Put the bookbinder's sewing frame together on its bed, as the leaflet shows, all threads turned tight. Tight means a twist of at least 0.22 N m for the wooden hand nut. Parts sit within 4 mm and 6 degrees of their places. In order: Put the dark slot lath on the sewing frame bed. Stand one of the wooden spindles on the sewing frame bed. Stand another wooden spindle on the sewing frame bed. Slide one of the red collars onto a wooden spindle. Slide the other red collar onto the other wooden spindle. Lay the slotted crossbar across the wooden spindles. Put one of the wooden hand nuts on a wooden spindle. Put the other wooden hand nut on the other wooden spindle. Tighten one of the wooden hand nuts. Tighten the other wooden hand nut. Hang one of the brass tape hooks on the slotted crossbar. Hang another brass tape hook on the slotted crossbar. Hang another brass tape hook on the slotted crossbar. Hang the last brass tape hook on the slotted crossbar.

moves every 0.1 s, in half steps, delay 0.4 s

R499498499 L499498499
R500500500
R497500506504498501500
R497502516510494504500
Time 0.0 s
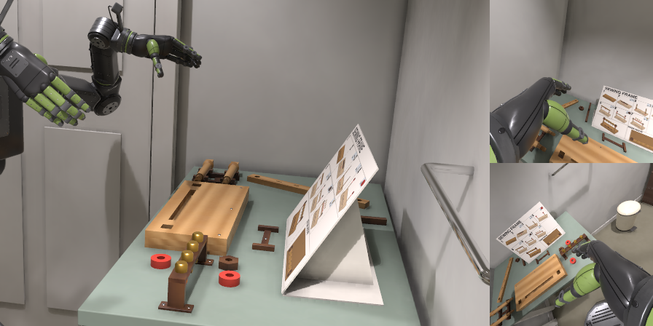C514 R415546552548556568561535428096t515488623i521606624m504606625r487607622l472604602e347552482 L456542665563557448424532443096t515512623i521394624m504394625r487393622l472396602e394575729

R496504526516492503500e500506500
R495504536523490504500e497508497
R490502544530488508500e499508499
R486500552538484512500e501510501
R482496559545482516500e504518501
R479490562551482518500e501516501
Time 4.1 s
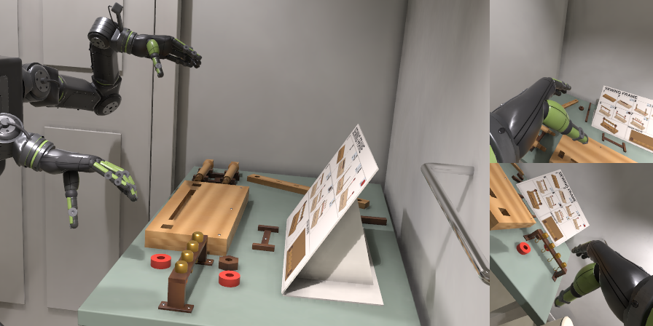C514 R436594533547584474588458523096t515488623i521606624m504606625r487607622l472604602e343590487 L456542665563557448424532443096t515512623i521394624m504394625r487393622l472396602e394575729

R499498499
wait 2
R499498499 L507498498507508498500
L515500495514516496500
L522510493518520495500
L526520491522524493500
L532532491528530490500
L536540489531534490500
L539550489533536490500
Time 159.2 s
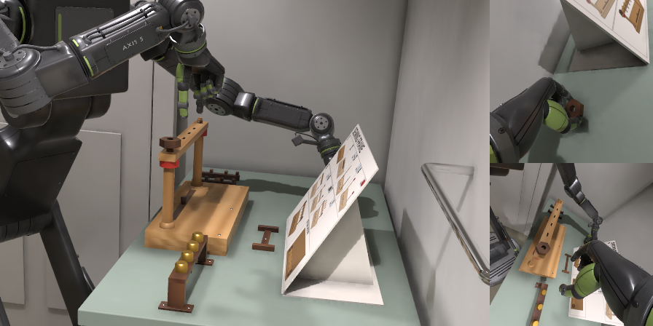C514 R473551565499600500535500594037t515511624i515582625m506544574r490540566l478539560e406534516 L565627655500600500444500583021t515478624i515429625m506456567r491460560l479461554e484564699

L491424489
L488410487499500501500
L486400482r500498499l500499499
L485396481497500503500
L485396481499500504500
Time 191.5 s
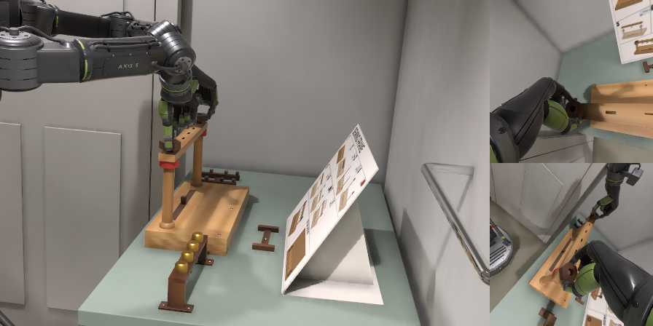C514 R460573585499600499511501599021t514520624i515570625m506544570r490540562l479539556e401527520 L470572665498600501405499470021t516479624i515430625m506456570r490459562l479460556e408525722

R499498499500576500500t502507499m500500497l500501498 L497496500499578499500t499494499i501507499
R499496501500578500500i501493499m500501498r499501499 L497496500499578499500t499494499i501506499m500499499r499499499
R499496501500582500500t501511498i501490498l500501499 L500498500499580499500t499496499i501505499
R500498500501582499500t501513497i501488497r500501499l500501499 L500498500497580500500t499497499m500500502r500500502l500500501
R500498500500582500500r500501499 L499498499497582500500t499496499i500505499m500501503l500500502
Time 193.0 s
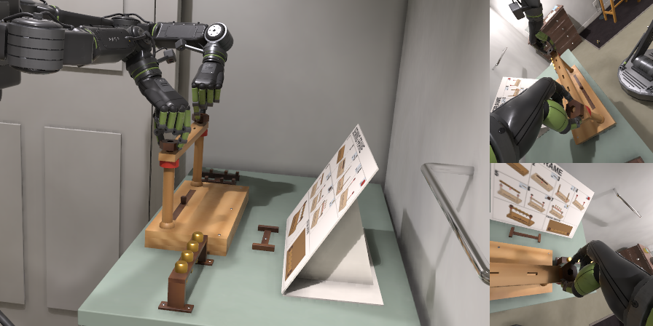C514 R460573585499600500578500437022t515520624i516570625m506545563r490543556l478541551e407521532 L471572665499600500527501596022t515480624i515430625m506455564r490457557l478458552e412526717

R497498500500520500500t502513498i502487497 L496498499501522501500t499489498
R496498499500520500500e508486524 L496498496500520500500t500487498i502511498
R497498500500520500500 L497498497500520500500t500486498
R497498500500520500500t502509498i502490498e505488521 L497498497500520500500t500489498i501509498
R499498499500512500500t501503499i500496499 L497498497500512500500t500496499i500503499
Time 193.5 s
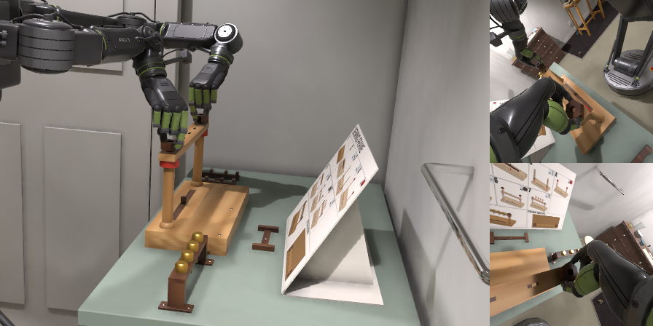C514 R461573585499600500560501420022t515520624i515570625m506545563r490543556l478541551e409521538 L471572666499600500551500586023t515481624i515431625m506455563r490457556l478458551e417524710

R499498499500504500500t500499500i499501500 Lt500501500i500499500
Rt500497500i499503500 Lt500503500i500497500
Rt500495500i500504500 Lt500505500i500495500
Rt501490500i501511500m500499504r500498503l501498502 Lt500510500i500488500m500501504r500502503l500501501
Rt501493500i501509500m500499507r500498506l500498505 Lt500506500i500490500m500502507r500502506l501502505
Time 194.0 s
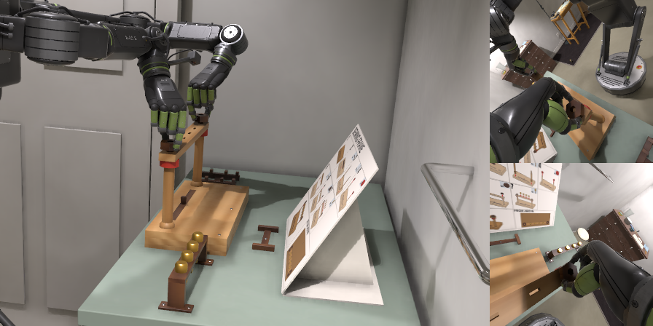C514 R461573585499600500548500412023t514520624i515572625m506545563r490543556l478541551e410518541 L471572665499600500562501579024t516482624i515430625m506455563r490457556l478458551e419524706

Ri500505500m500499507r500498506l500499504 Lt500502500i500494500m500502508r500502506l501501504
Rm500500506r500500503l500500503 Li500499500m500500506r500500502
Rm500500504r500500502 Lr500500502l500500502
R497498497500498500500t500501500r500500502l500500502 L497496497500498500500m500499502r500500502
R497498497500474500500 L497496497501474499500
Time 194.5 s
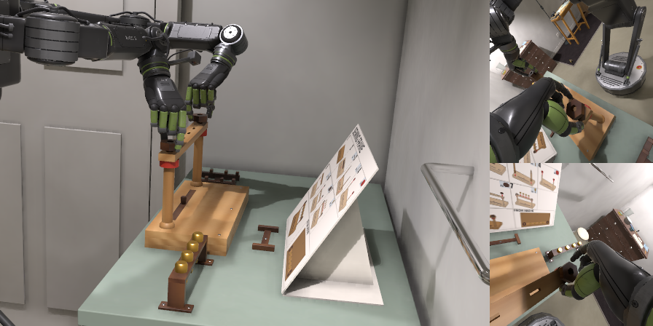C514 R461573585499600500548500412037t515511624i515582625m506543570r490540561l478539555e410518542 L471572665499600500562501579037t515490624i515418625m506457570r490460561l478460555e419524706

R497498497501444499500m500500501r500500502l500500502e487488454 L497498500501444499500m500500501r500500502l501500502
R496496499501420499500r500500502 L496498502500420500500r500500502
R494496500500406500500l501500502 L497496500500406500500r500500502e445498574
R496496499500402500500r500500501 L497494500500400500500l500500501
R496498496501402499500 L499494499500398500500
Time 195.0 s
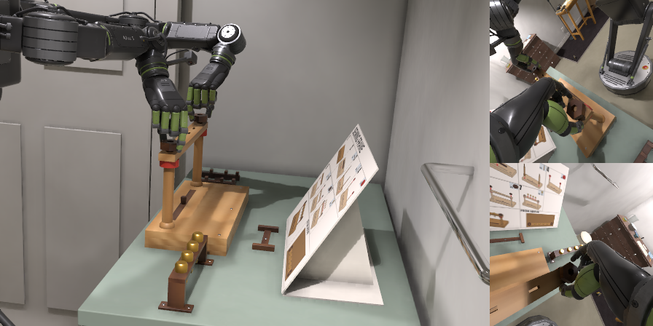C514 R461573585499600500560501420036t515511624i515582625m506543574r490540564l478539557e410518540 L471572665499600501550500586037t515489624i515418626m506456574r490460564l478460557e418524708

R498496496503408500500 L499496499499406499500l500501501
R497498497503416500500e468492452 L497498497500416497500e473494524
R497498497501420499500 L497498497499420499500e477484520
R498498496501422499500e482488476 L497496497499422499500e489488509
R498498496503424500500 L497496497500424500500
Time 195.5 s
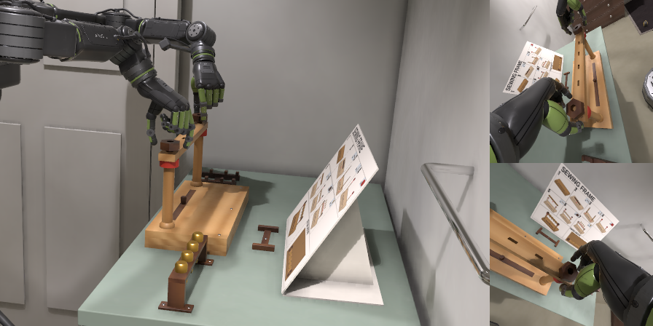C514 R460573585499600500600501504036t515511624i515582625m506543574r490540566l479539559e399516517 L471572666499600501457498590037t515489624i515418626m506456574r490460566l478461559e400523730

R500496497503426500500 L499498499500424500500
R500498497500428500500 L499498499500426500500
R499498499500428500500e509540514 L497498497500426500500
R497498497500420500500e517562529 L498498496500420500500
R497500497500414500500 L499498499501412501500
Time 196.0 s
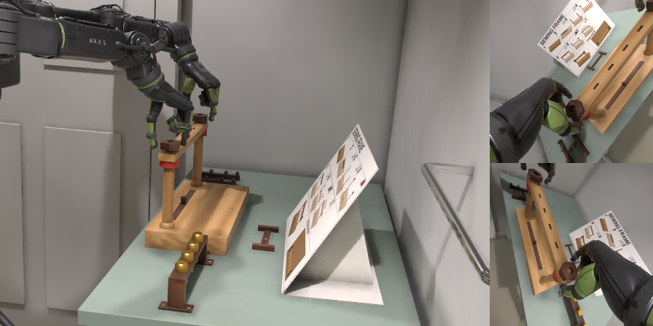C514 R460573585499600500572501570036t515511624i515582625m506543574r490540566l479539559e395515510 L470572666499600501407499538037t515489624i515418626m506456574r490460566l478461560e397521732

R497500497501408501500 L497496497501406501500
R497500497501402499500t500502500i500498500 L497498497501402501500t500497500i500502500e563506430
R497500500501410499500t500507500i500492500 L497498497501410501500t500492500i500508500
R497498500500424500500t500506500i501494500m500500499 L497498497501424501500t500494500i501505500
R496496499499454499500i500495500m500501500 L494498497501454501500i500505500
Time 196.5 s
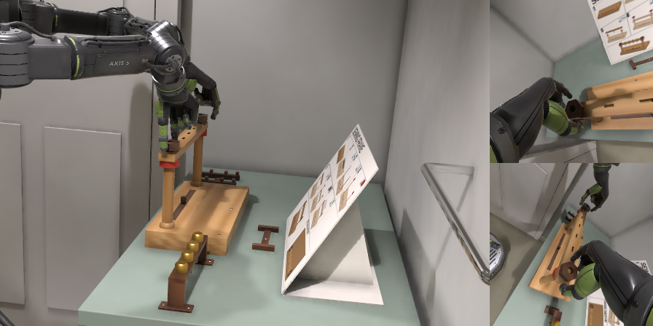C514 R460573585498600500502500600036t515512624i515582625m506543574r490540566l479539559e401526520 L471572665499600500408499461037t515489624i515418626m506456574r490460566l478461560e407523723

R496496499499482499500t500503500i500495500 L494498497501482501500t500497500i500505500
Rt500503500i500495500m500500501
Rt500503500 Lt500496500i500504500
Rt500499500i500499500 Lt500499500i500501500
Rt500506500i500493499m500500499r500500499l500500499 L499498499t500494499i501508498m500500499r500500499l501500499
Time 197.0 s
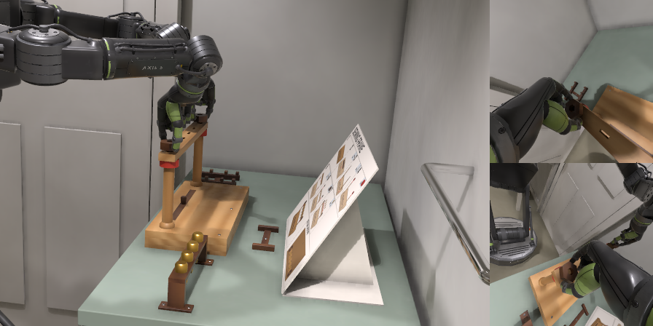C514 R460573585499600501449498586027t515518624i515575625m506544574r490540566l479539559e408526536 L471572665500600500442500418027t515483624i515425626m506456574r490460566l478461560e416524711

R497498497499510499500t501513498i502486497m500500497r500500497l500500497 L499498499500510500500t500488498i501514497m500500497r500500497l501500497
R497498497499536499500t501517497i502483496e486504461 L499498499500536500500t501484497i502517496
R497498497500562500500m500500497r500500497l501500497 L497496500500564500500m500500497r500500497l501500497
R497498497500584500500t502517497i502483496m500500497r500500497e460504419 L497496500500584500500t500483496i502517496m500500497r500500497l501499497
R497498497500596500500t503516497i502485496m500500497l501501498 L497498500499594499500m500500497
R496498499501594499500t502514497i501486497m500500497r500500497l500500498 L497496500499594499500m500500497r500500497l500500498
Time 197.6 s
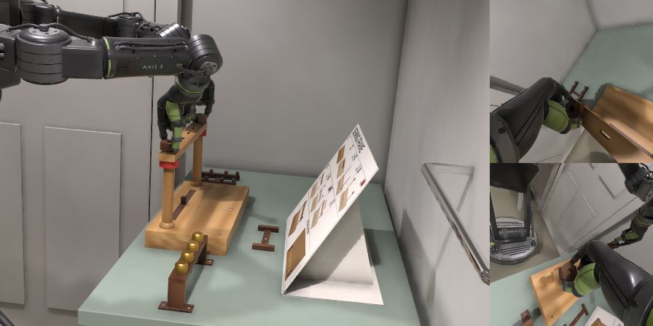C514 R460573585499600500455500589022t515520624i516570625m507544573r490540564l479539557e407526532 L471572665499600501437500422021t516479624i515429625m506456572r490460564l479461558e415524713

R497498500501590499500t503511498i501489498m500500497l500500498e467478447 L497496500499590499500t500485497i502516496m500500497l500500498e449492548
R499498499501584499500t502510498i500490498m500500497r500501497l500500498 L499496499499584499500t500486497i502515496m500500497r500499497
R499498499501578499500t502508499i501492499m500500497l500501498 L500496500499580499500t499487498i502514497m500500497l500499498e468488527
R497498500501574501500t501506499i500493499e497484495 L500496500497576497500t499488498i502513498r500499498
R497498500501576501500t501505499i501494499m500501499r499502500l500501500 L500496500499576499500t499489498i502512498m500499498r500499499l500499499
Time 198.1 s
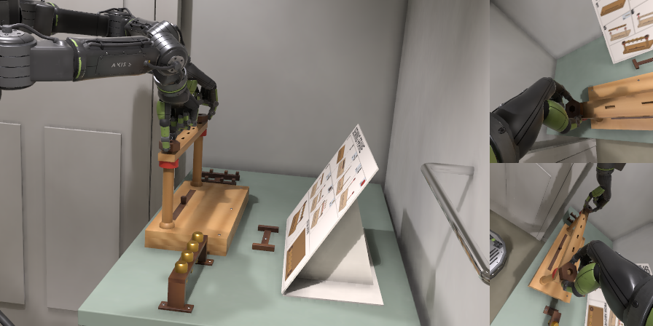C514 R460573585499600500532501595021t514520624i515570625m507544568r491540560l479540554e396524513 L470572666498600501400498491021t516479624i515429625m507456567r490460560l479461554e401522729

R499498499500578500500t501504500i500495499m500501501r499501501l500500501 L499496499499576499500t499490498i502511498r500499499l500499499
R500498500500580500500t501503500i501496499m500500503r500500502l500500502 L500496500499578499500t499493499i501508499r499499499e515500489
R500498500500580500500t501504499m500499503r500499503l500499503 L500498500499580499500t499495499i501506499m500500501r499499500l500500501
R500498500500582500500 L499498499499582499500t499496499i501505499m500501502r500500502
R500498500499590501500t502509499i501492499l501500501e540498563 L497498497499590501500t499497499i501504499m500501504r500500503l501501503e547508456
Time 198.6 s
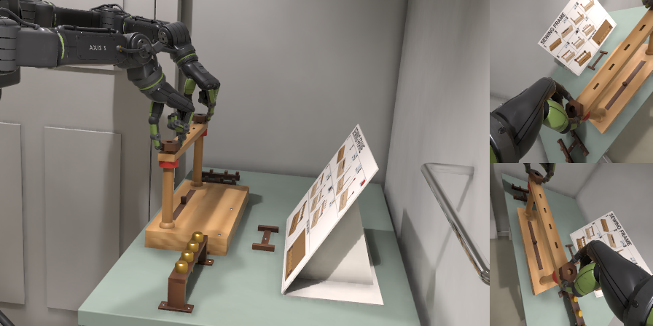C514 R460573585499600500588501548023t515520624i515571626m507544564r490542558l479541552e395519511 L470573666499600502421498562022t516479624i515429626m507455563r490459557l479459551e397521732

R499498499499592501500t502513498i501488497m500501499r500501498l501501499 L497498495500592500500t499497499m500501504r500501503l501501503
R499498499500572500500t503518497i502483496m500501498l500501498 L497496495499572499500t499492499i501507499
R496498499500546500500t502516497i501484496m500500497r500501497 L496498496500546500500t499487498i501512497m500499500l500499500
R494498497499536501500t502514497i501487497m500500497r500501497l500501498 L496498496500536500500t500482497i502517496m500499498r500499498l500499498
R496498499499534501500t502512498i501488498e513500533 L497496497500534500500m500500497
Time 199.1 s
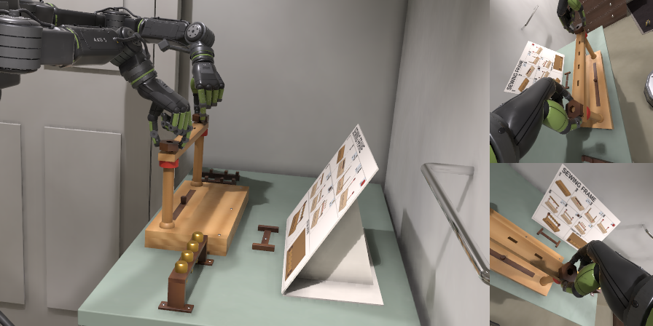C514 R460573585499600501596501471022t515520624i515570626m507543568r490541561l479540555e404519524 L471572666499600501489499599023t516480624i515429626m507456566r490458559l479460553e407522724

R497500500499532501500t502509498i502491498m500501498l500500498 L497498497500532500500t500484497i502516496m500500497r500499497l500499498
R499500499499532501500t502507499i502492498m500501499l500500499 L497498497500532500500t500486497i502514497
R497500500501528501500t502505499i501493498m500500501l500499500 L497498497501528501500t500489498i502511498m500499498r500499498
R497498500501522501500t502506499m500499502r500499501l501499501e508494524 L497498497503522500500t499491498i501508498l500500499
R497498500500520500500t502511498i501488498 L496498496501520499500t499493499i500507499e518494476
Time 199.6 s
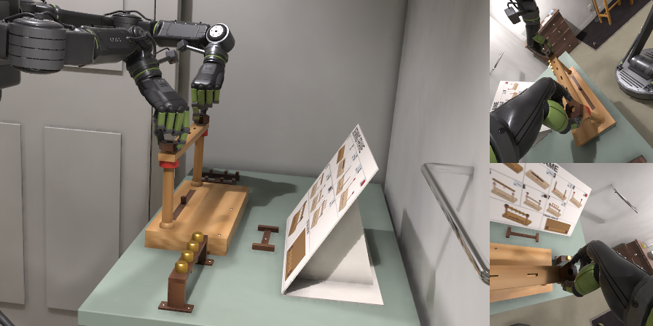C514 R460573585500600500577501436022t515521624i514570626m507544564r490543557l478542552e407520532 L471572665499600500529500596021t515479624i515430625m507456566r490458559l478459553e412523717

R497498500500520500500t502517497i502483496e507488522 L496498496500522500500t499493499i500505499m500500501r500500501l501501501
R497498500500520500500i503482496m500501499r499501499l500501500e507482522 L497498497500522500500t500489498i501508498
R499500499500518500500t502512498i502487497r500501499 L498498496500518500500t500492499i501506499l500500501
R499498499500510500500t501503499i500496499m500499500r501500500l500500499 L497498497500510500500t500498500i500501500m500500499r500500499l500499499
R497498500t501498500i500501500m500499501r500499501l500499500 Lt500502500i500498500
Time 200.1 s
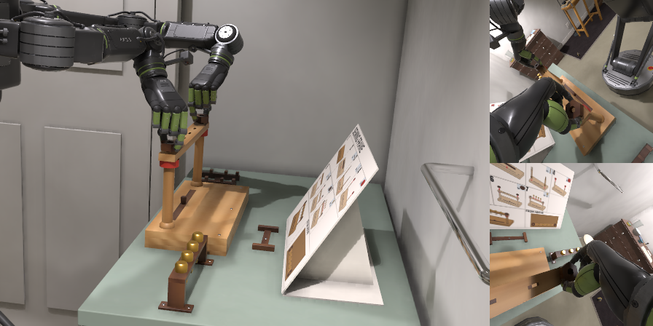C514 R461573585499600500557501418022t515521624i515571625m507544565r490542557l479541552e410519539 L470572666499600500553500585023t515481624i515430626m507455563r490457556l478458551e418523709

Rt501496500i500503500 Lt499503500i500496500l500500499
Rt501494500i500506500 Lt499505500i500493500m500500501
Rt500491500i500511500m500500505r500498503l500500502 Lt499509500i500489500m500501505r500500503l500500503
Rt500494500i500508500m500500506r500497504l501499505 Lt499505500i500492500m500502507r500501504l501502505
Ri500503500m500500506r500499506 Lt500502500m500501507r500503505l500501503
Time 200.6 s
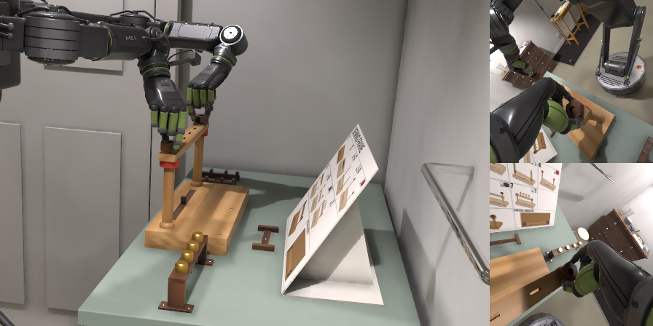C514 R461573585499600500548500412023t514520624i515573625m507544565r490542557l478541552e410518541 L471572665499600500562501578026t516483624i515429625m507455563r490457556l478458551e419523706

Rm500500505 Lm500500506r500502504l501502504
Rr500501503l500500502 Lr500502503l501501504
R497498497500494500500l500500502 L497496497501494499500r500500502l501501503
R497498497500468500500r500500502e494486476 L499496499501468499500m500500501r500500502l500500502
R497498497501438499500l500500501 L497498500500438500500r500500502
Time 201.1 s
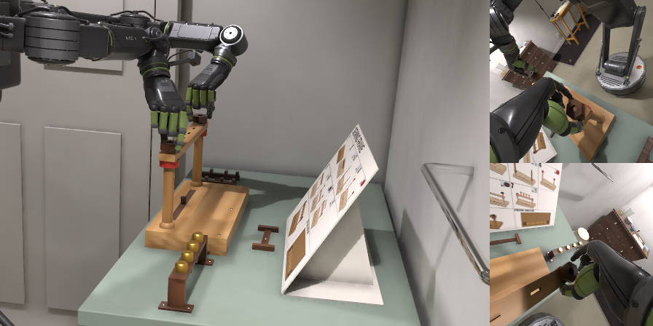C514 R461573585499600500548500413036t515512624i515583625m507544571r490539562l479540556e410518542 L471572665499600500562501579037t515489624i515418625m507457570r490459561l478460555e419523707

R496496499501418499500l500500501 L496496502500416500500r500500502
R496496499500404500500 L497496500500404500500e442496574
R496494499500400500500 L499496499500400500500
R496496496501400499500 L499496499500398500500
R497498497501408499500 L497498497499408499500
